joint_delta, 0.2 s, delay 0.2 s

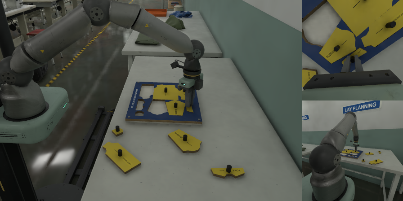R joints -5 51 7 70 -6 60 48, 681 96 35, 0 0 -100, 58 81 0, 12. Torso joints 494. Base. Camera 585 -787 541, -6 87 -49, 100 7 0

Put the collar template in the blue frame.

R500505500495500504499526 B500500500
